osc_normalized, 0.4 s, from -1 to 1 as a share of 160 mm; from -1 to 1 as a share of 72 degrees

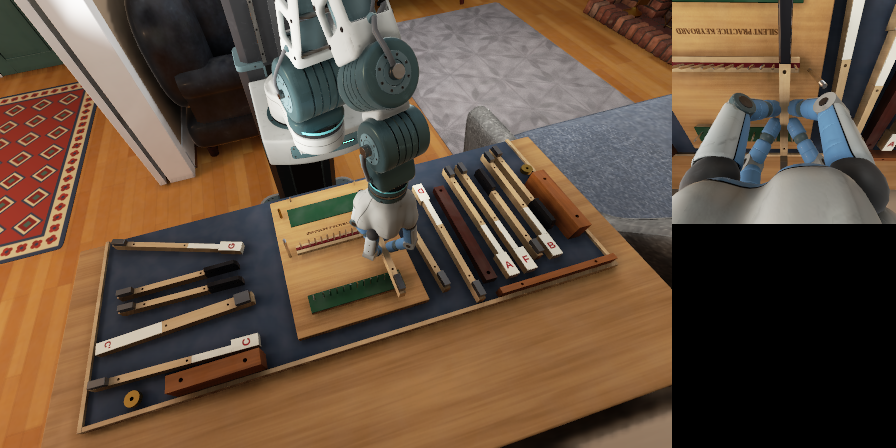R 461 69 78, 0 0 -100, 71 70 0, 16, tips 0 -17 156, 18 0 156, 0 18 156, -17 0 156. Base. Camera 751 -75 621, -55 11 -83, 29 96 -6

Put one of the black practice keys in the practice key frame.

[0.001, 0.000, -0.011, 0.000, 0.000, 0.000, 0.98, 0.000, -0.032, 0.021, 0.039, 0.000, 0.034, 0.006, 0.038, 0.034, -0.036, 0.000, 0.031, 0.000, 0.000, 0.000]
